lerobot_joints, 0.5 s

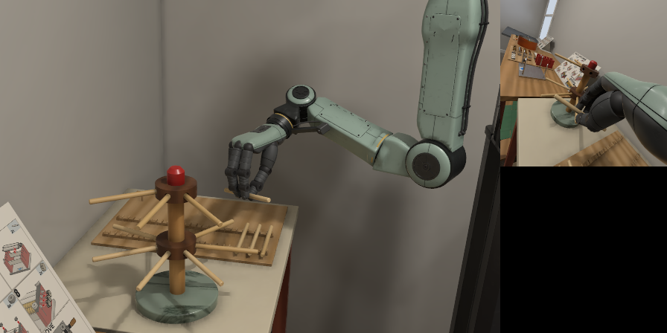R joints 28 -9 115 61 -94 -62, 441 44 191, 11 42 -90, 63 67 39, 4, tips 20 45 148, 30 68 150, 8 68 150, -13 52 67. Torso joints 783. Camera 246 1213 712, 15 -92 -36, -98 -17 3
{"j1.pos": 28.5, "j2.pos": -9.4, "j3.pos": 115.0, "j4.pos": 61.3, "j5.pos": -94.0, "j6.pos": -61.6, "grip.pos": 4, "thumb_x.pos": 19.7, "thumb_y.pos": 44.6, "thumb_z.pos": 148.3, "index_x.pos": 30.3, "index_y.pos": 68.2, "index_z.pos": 150.0, "middle_x.pos": 8.0, "middle_y.pos": 68.0, "middle_z.pos": 149.6, "ring_x.pos": -13.4, "ring_y.pos": 52.2, "ring_z.pos": 67.0, "t1.pos": 782.7}

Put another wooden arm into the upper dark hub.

{"j1.pos": 23.5, "j2.pos": -5.7, "j3.pos": 110.6, "j4.pos": 74.6, "j5.pos": -101.2, "j6.pos": -68.3, "grip.pos": 0, "thumb_x.pos": 21.7, "thumb_y.pos": 63.3, "thumb_z.pos": 142.3, "index_x.pos": 28.7, "index_y.pos": 59.0, "index_z.pos": 146.0, "middle_x.pos": 7.4, "middle_y.pos": 59.1, "middle_z.pos": 145.6, "ring_x.pos": -13.3, "ring_y.pos": 52.2, "ring_z.pos": 66.9, "t1.pos": 782.7}
